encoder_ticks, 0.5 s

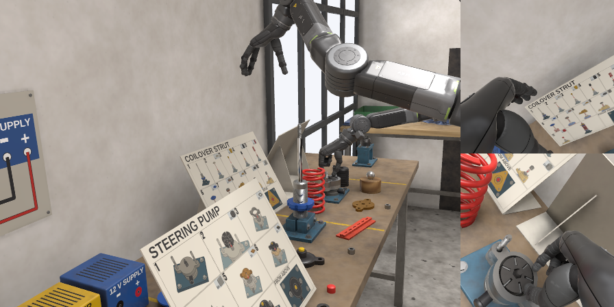R joints 54 63 -66 88 76 -38 -1, 540 -349 86, 7 4 -100, 91 39 9, 12, tips 15 26 124, 15 62 126, 7 44 71, -10 41 62, -21 39 57. L joints 105 3 -50 51 46 -101 35, 614 47 502, 0 0 -100, -100 0 0, 96, tips 15 12 123, 21 -106 124, 4 -106 125, -13 -107 122, -28 -104 102. Torso joints 320. Base. Camera 78 1254 567, 47 -85 -23, -88 -48 -5
2668,2768,1299,3049,2910,1613,2033,12,15,26,124,15,62,126,7,44,71,-10,41,62,-21,39,57,3238,2079,1481,2629,2577,895,2447,96,15,12,123,21,-106,124,4,-106,125,-13,-107,122,-28,-104,102,320,0,0,2048

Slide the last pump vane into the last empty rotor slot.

2677,2769,1297,3061,2881,1587,2083,14,14,25,125,15,62,126,7,44,73,-10,40,66,-21,39,59,3238,2079,1481,2627,2577,896,2447,96,15,12,123,21,-106,124,4,-106,125,-13,-107,122,-28,-104,102,320,0,0,2048
